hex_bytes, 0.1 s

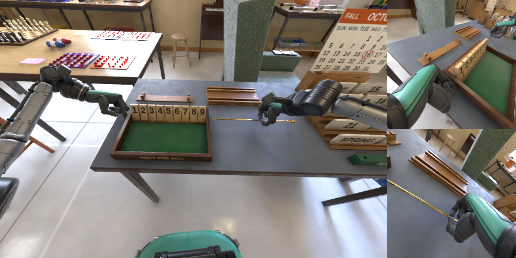R 277 370 347, -4 100 1, 4 -1 100, 0, tips 18 37 106, 20 51 108, 6 43 70, -10 41 62, -21 40 56. L -255 364 346, 51 70 -50, -58 -15 -80, 0, tips 21 -44 81, 18 -48 125, 6 -43 74, -10 -40 66, -22 -39 60. Base. Head -5 33. Camera 386, 2 78 63, 100 -3 0

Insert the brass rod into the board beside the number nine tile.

8227FF803800800800FF880080080080080080080080080080080080080080080080F7F2809800800800FFF800800800800800800800800800800800800800800800800800800800800
